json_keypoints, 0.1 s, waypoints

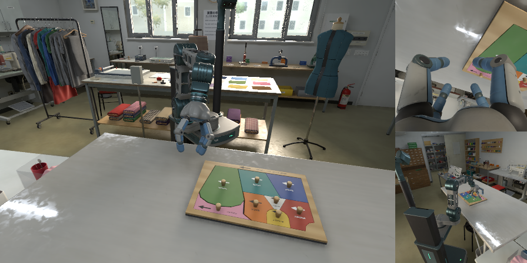R 455 -357 143, 30 -38 -87, 92 34 17, 75, tips 0 -47 158, 47 0 157, 0 47 157, -47 0 157. Base. Camera 984 -678 516, -75 49 -45, 55 84 1
{"arm": {"points": [418.5, -311.3, 247.4, 411.1, -373.1, 134.3, 499.1, -340.6, 150.8], "thumb": [0.0, -47.2, 157.5], "index": [47.4, 0.0, 157.2], "middle": [0.0, 47.0, 157.4], "ring": [-47.3, 0.0, 157.3]}, "base": [0.0, 0.0, 0.000]}

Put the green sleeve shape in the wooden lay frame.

{"arm": {"points": [393.0, -325.1, 253.0, 389.6, -390.5, 141.9, 477.4, -361.4, 162.5], "thumb": [0.0, -47.4, 157.6], "index": [47.5, 0.0, 157.2], "middle": [0.0, 47.5, 157.5], "ring": [-48.6, 0.0, 157.0]}}
